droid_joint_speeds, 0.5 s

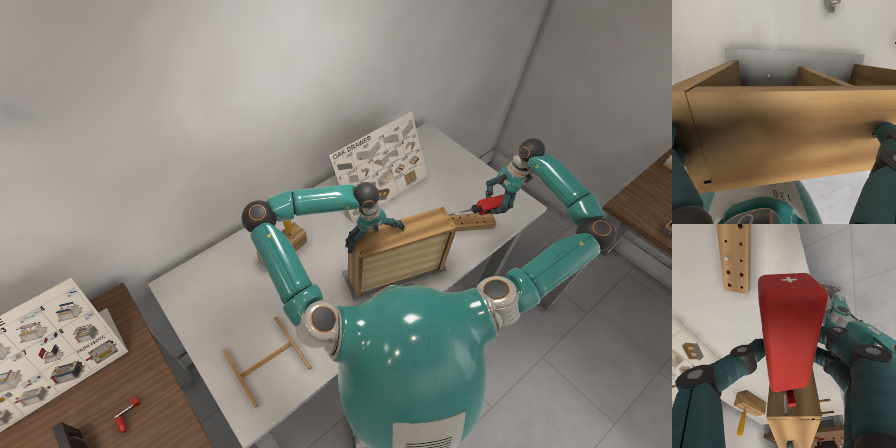R joints 92 95 -64 91 -62 94 10, 454 -395 275, -3 26 -97, -98 -19 -2, 35, tips 0 -23 143, 12 29 148, -12 29 147. L joints 117 54 -74 118 -72 79 10, 376 19 264, 4 -18 -98, 18 -97 18, 126, tips 0 92 134, 12 -92 135, -12 -92 135. Torso joints 450. Base. Camera -394 236 1403, 59 -7 -80, -14 -99 -2

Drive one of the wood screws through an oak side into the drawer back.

[0.00, 0.00, 0.00, 0.01, 0.00, -0.01, 0.01, 0.84, 0.000, 0.000, 0.000, 0.000, 0.000, 0.000, 0.000, 0.000, 0.000, 0.00, 0.00, 0.00, 0.00, 0.00, 0.00, 0.00, 0.00, 0.000, 0.000, 0.000, 0.000, 0.003, 0.001, 0.000, 0.004, 0.001, 0.000, 0.000, 0.000, 0.000]
